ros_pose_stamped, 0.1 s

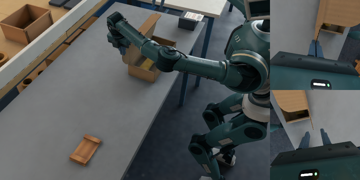R 620 -196 235, 10 21 -97, 99 1 10, 37. L 614 214 189, -1 -21 -98, -100 2 1, 2. Base. Camera 41 1148 1046, 33 -61 -72, -88 -47 -1
right_pose: {position: {x: 0.6200, y: -0.1962, z: 0.2355}, orientation: {x: -0.696, y: -0.708, z: -0.109, w: 0.038}}
right_gripper: {position: 0.0372}
left_pose: {position: {x: 0.6143, y: 0.2141, z: 0.1888}, orientation: {x: 0.698, y: -0.708, z: 0.071, w: 0.080}}
left_gripper: {position: 0.0018}
base: {forward: 0.0000, left: 0.0000, turn_left: 0.000}

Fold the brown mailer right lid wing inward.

right_pose: {position: {x: 0.6218, y: -0.1914, z: 0.2179}, orientation: {x: -0.709, y: -0.698, z: -0.083, w: 0.065}}
right_gripper: {position: 0.0295}
left_pose: {position: {x: 0.6140, y: 0.2140, z: 0.1892}, orientation: {x: 0.698, y: -0.708, z: 0.071, w: 0.080}}
left_gripper: {position: 0.0000}
base: {forward: 0.0001, left: 0.0000, turn_left: 0.000}
